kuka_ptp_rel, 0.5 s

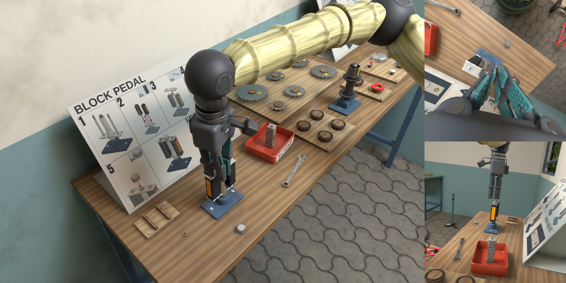R joints 118 41 77 101 112 92 -113, 722 -150 158, -1 -1 -100, 16 99 -1, 9. Torso joints 485. Camera 525 294 667, 31 -68 -66, -93 -37 -6

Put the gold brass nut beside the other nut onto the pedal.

PTP_REL {A1 -0.31, A2 0.02, A3 -0.23, A4 0.21, A5 -0.31, A6 -0.43, A7 0.09}
GRIP(6.6)
